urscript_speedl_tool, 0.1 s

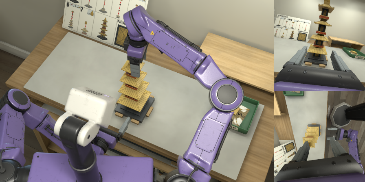R -15 1046 838, -1 100 1, -28 1 -96, 70. L -103 1311 792, 46 0 89, 89 0 -46, 80. Camera 1448, -2 82 57, 100 2 0

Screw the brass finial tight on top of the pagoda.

speedl(in_tool([0.047, 0.081, -0.009, 0.00, 0.00, 0.00]), a=5) # right
rq_move(65) # right
speedl(in_tool([0.000, 0.000, 0.000, 0.00, 0.00, 0.00]), a=5) # left
rq_move(37) # left
